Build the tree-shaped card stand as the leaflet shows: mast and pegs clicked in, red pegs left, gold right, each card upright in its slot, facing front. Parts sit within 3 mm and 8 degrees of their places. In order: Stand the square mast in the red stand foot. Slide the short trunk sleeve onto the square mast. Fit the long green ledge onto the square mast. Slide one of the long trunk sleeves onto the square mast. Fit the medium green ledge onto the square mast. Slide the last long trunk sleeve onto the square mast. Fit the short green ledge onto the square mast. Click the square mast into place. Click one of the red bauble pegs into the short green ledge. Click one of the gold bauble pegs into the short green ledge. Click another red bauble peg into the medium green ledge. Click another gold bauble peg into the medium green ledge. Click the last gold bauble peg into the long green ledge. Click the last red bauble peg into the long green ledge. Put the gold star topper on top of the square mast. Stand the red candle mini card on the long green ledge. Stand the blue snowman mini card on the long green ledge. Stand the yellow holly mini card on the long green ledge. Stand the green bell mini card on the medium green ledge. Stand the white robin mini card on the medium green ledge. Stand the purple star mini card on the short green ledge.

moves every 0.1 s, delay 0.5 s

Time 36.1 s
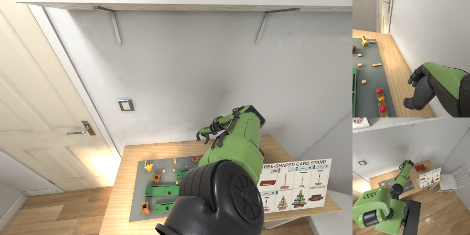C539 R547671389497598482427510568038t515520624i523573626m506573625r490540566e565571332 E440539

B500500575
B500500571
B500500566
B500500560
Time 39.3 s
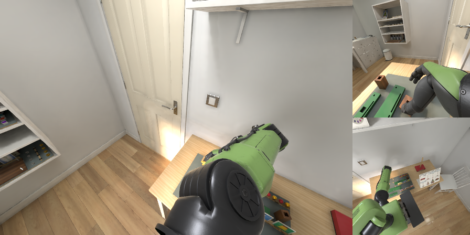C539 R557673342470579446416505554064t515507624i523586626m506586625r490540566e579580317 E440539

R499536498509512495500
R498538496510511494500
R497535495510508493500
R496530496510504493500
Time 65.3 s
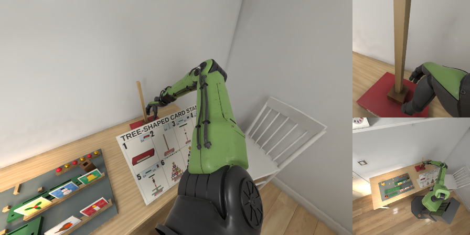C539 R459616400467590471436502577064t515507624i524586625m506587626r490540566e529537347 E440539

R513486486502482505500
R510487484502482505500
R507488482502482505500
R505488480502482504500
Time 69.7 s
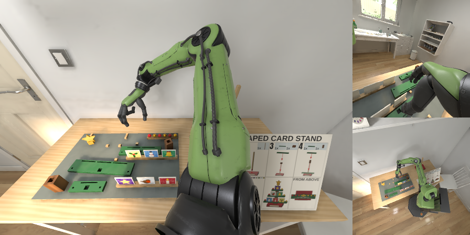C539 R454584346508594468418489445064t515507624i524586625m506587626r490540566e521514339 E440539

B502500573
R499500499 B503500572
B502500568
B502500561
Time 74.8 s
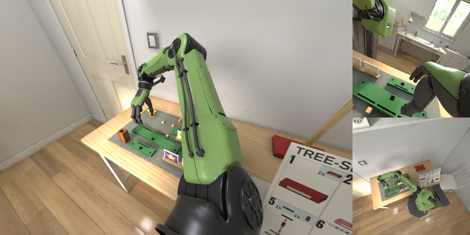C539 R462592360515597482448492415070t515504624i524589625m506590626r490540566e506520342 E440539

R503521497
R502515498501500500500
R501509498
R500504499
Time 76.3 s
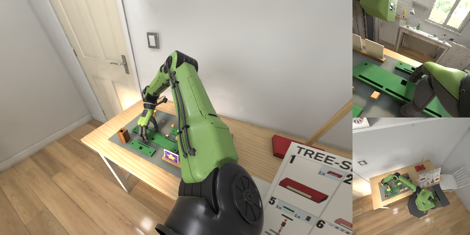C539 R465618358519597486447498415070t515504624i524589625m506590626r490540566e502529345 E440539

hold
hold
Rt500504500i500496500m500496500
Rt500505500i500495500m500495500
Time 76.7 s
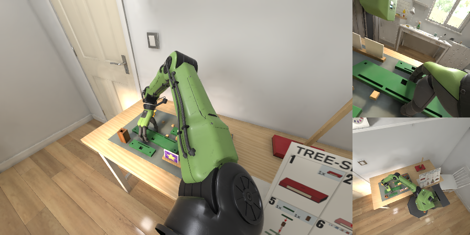C539 R465619358519597486447498415070t515504624i524589625m506589626r490540566e502529345 E440539

hold
Rt500504500i500495500m500495500
Rt500504500i500495500m500495500
Rt500504500i500495500m500495500
Rt500499500i500501500m500495500
Rt500501500i500499500m500499500
Rt501512499i500494500m500495499r500500499
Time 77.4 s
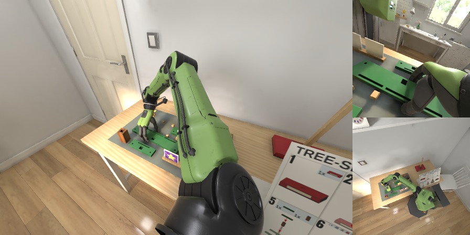C539 R465619358519597486447498415062t515508624i524585625m506586626r490540566e502529345 E440539

Rt502524497i499488499m499490498r500500497
Rt502530494i499485498m499486496
Rt502529495r500500497
Rt502530494i499484498m500484497r500500497
hold
Rr500500497
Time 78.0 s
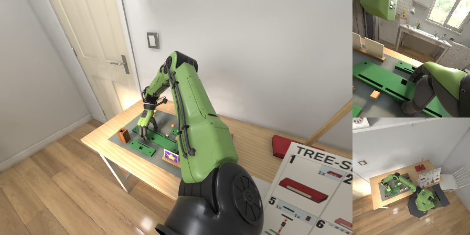C539 R465619358519597486447498415056t515512624i524582626m507582625r490540565e502529345 E440539

R500499500
R500494500499500501500r500501497
R500488500498500500500
R500480500497500500500
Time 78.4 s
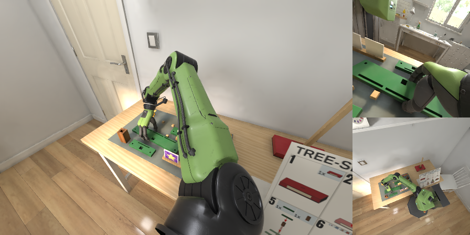C539 R465619358519597486447498415054t515512624i524581625m507581625r490540561e502529345 E440539

R499473500497500500500r500501499
R498465500496502500500
R497460500496505499500
R494467497498511499500r500501499
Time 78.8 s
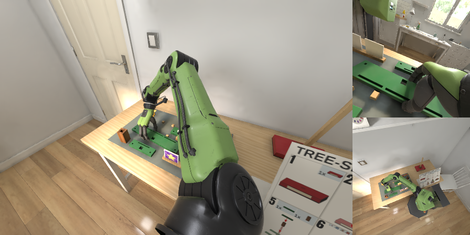C539 R465616358518597485447496415054t515512624i524581626m507581625r490541558e503529345 E440539

R490478494500516499500
R487485493500518500500
R485489492500519501500
R485496493500519502500
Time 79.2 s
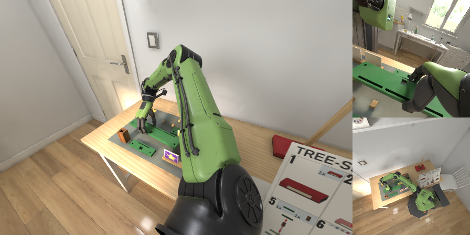C539 R464602358518596479444492417054t515512624i524581625m507581625r490542557e506524343 E440539

R486501494500517502500
R492502497499511501500
R497501499
hold
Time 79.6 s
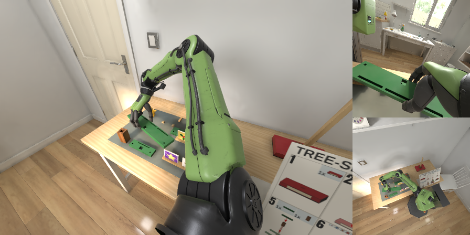C539 R458595355512596475425492434054t515512624i524581626m507581625r490543556e514519342 E440539

hold
hold
R500497500
R500494500e500494500
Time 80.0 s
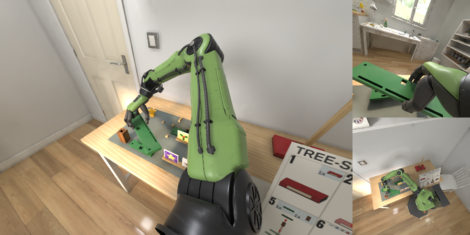C539 R454596354506596473415491448054t515512624i524581626m507581625r490543556e519519342 E440539

R500489499e500489500
R500486499e500485500
R500482499e500482500
R500479500e500480500
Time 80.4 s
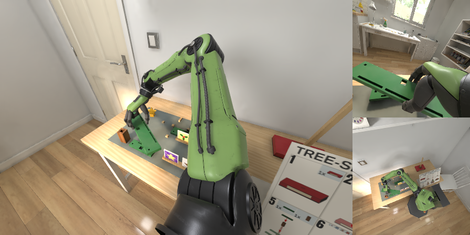C539 R454595354506596473415491448054t515512624i524581626m507581625r490543556e519519342 E440539

R500476500e500479499
R500475500e500478499
R500475499e500477499
R500475499e500477500
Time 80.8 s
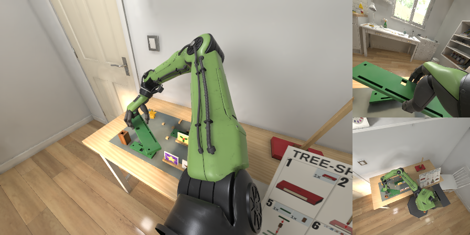C539 R454595354506596473415491448054t515512624i524581626m507581625r490543556e519519342 E440539

R500477500e500478500
R501479500e500479500
R501479499e500479500
R500478499e500478500
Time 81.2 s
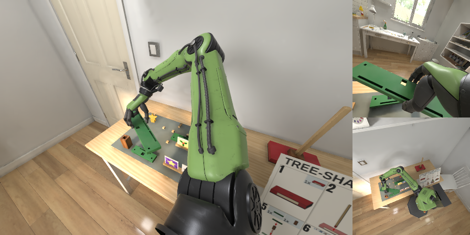C539 R454594354506596473415491448054t515512624i524581626m507581625r490543556e519519341 E440539

R500477499e500478500
R500476500e500478500
R500478500e500479500
R500478500t504530494i498484498r500501500e500479500
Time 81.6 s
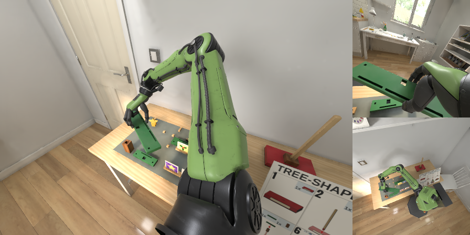C539 R454594354506596473415490448054t515512624i524581626m507581625r490543556e519519341 E440539

R500479499e500479500
R500478499e500479500
R501479499e500479500
R501477500e500478500
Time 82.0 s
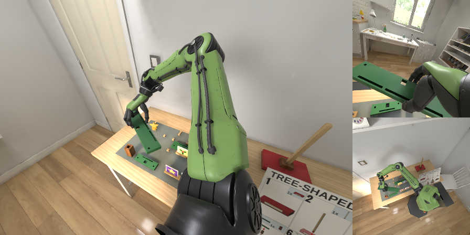C539 R454594354506596473415491448054t515512624i524581626m507581625r490543556e519519341 E440539

R500477500e500478500
R500479499t501531494m499486497e500479500
R500478499e500478500
R500477500e500478500
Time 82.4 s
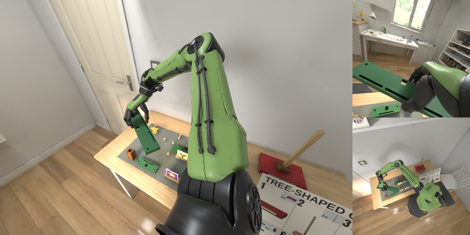C539 R454594354506596473415491448054t516512625i524581626m507581625r490544556e519519341 E440539

R500477500e500479500
R500479499e500480500
R500479499e500479500
R500479499e500479500
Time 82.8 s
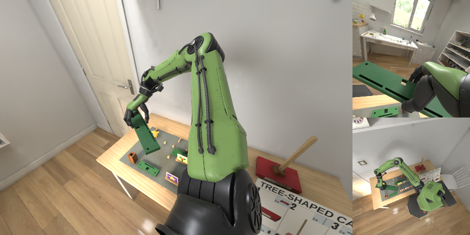C539 R454594354506596473415491448054t515512625i523581626m506581625r490544556e519519341 E440539

R501478500e500479500
R501477500e500478500
R500478499e500478500
R500480499e500479500
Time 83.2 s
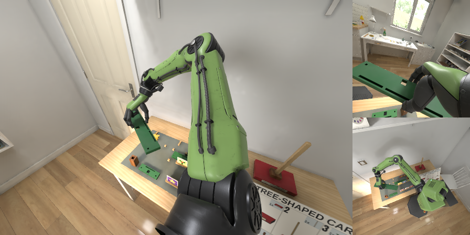C539 R454594354506596473415491448054t515512625i523581626m506581625r490544556e519519341 E440539

R500483499e499481501
R500487500e500484501
R500491500e500490500
R500495500e500495499
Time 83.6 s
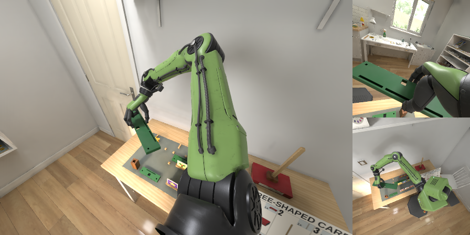C539 R454594354506596473415491448054t515512625i523581626m506581625r490544556e519519341 E440539

hold
hold
hold
B500500496
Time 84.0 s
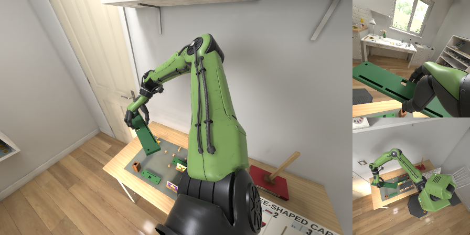C539 R454596354506596473415491448054t515512625i523581626m506581625r490544556e519519342 E440539

Rt501531494 B500500489
B500500480
B500500472
B500500465
R501499500 B500500458
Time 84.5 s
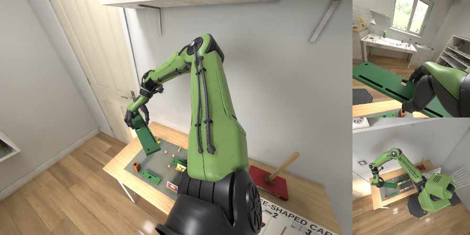C539 R454596354506596473415491448054t515512625i523581626m506581625r490544556e519519342 E440539

B500500451
R501499500 B500500445
B500500440
B500500435
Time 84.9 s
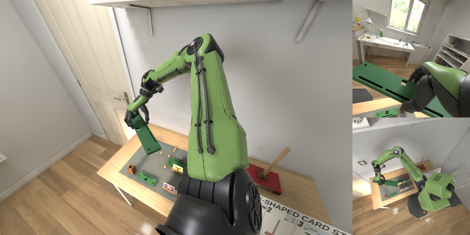C539 R454596354506596473415491448054t514512624i523581626m506581626r490544556e519519342 E440539

B500500430
B500500426
B500500422
B500500420
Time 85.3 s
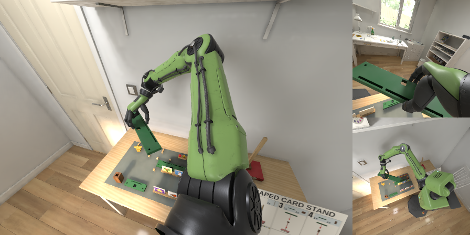C539 R455596354506596473415491448054t514512624i523581626m506581626r490544556e519519342 E440539

R500499500 B500500417
B500500417
B500500416
B500500416
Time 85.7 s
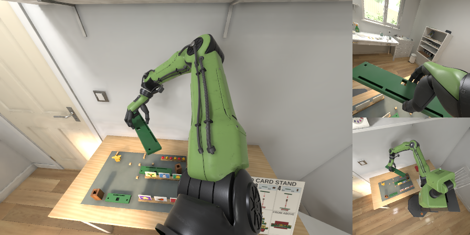C539 R455596354506596473415491448054t514512624i523581626m506581626r490544556e519519342 E440539

B500500416
B500500418
R500499499 B500500420
B500500424
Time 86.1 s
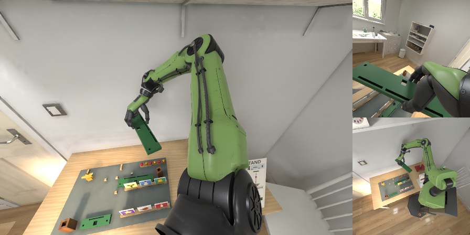C539 R455596354506596473415491448054t514512624i523581626m506581626r490544556e519519342 E440539

B500500428
B500500432
B500500437
R499499499 B500500442
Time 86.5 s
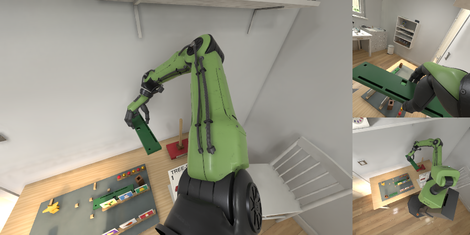C539 R455596354506596473415491448054t514512624i523581626m506581626r490544556e519519342 E440539

B500500448
B500500455
R499499499 B500500463
B500500469
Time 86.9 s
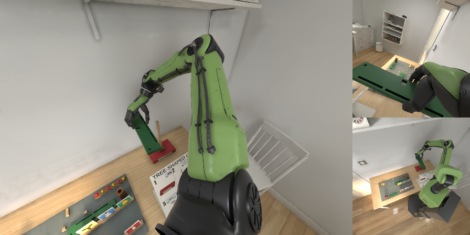C539 R455596354506596473415490448054t514512624i523581626m506581626r490544556e519519342 E440539

B500500477
R499499499 B500500484
Rt503530494 B500500492
hold
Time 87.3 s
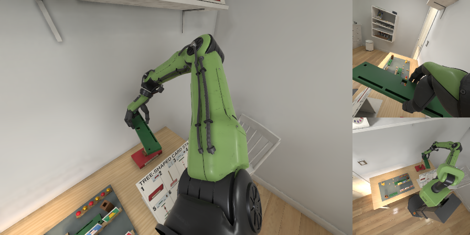C539 R454595354506596473415490448054t514512624i523581626m506581626r490544556e519519342 E440539

hold
R499500500500501500500
R495503504500507498500
R491506508501514497500
